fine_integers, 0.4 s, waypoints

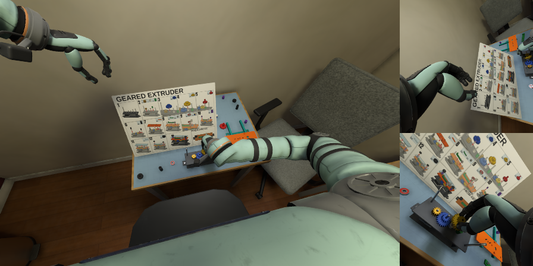R 352 -108 110, 0 3 -100, 100 -1 0, 12, tips 13 25 104, 20 50 106, 5 50 105. L 464 160 437, 1 0 -100, -66 75 -1, 20, tips 13 -23 105, 20 -56 105, 5 -56 105. Base. Head -13 54. Camera 97 -15 679, 51 -13 -85, -22 -98 2
35243,-10773,10962,-22115,-21974,-363,1214,1269,2512,10411,2005,4970,10567,550,5002,10510,46435,15985,43695,-11065,29342,-77,2034,1269,-2276,10464,1991,-5577,10548,497,-5562,10528,0,0,0,-2208,9497

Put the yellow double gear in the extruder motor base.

35230,-10790,9906,-22119,-21983,-368,31,1443,4177,9861,1829,4048,10250,502,4284,10207,46451,15972,43694,-11066,29343,-82,2077,1285,-2264,10463,1998,-5598,10548,451,-5533,10531,-9,0,-1,-2216,9475
